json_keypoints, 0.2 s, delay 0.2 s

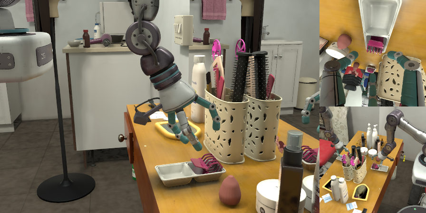R 450 -93 92, 47 -11 -88, 36 93 7, 68, tips 0 -41 123, 35 20 123, -35 20 123. Camera 263 -688 326, 17 95 -26, 98 -18 -1
{"arm": {"points": [393.9, -79.1, 197.4, 434.2, -133.7, 89.0, 466.0, -51.7, 95.5], "thumb": [0.0, -40.5, 123.3], "index": [35.3, 20.4, 122.9], "middle": [-35.5, 20.5, 123.1]}}

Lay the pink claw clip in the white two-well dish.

{"arm": {"points": [370.5, -73.4, 259.3, 397.5, -125.0, 145.4, 430.2, -43.0, 150.4], "index": [35.5, 20.7, 122.5], "middle": [-36.3, 20.8, 123.0]}}
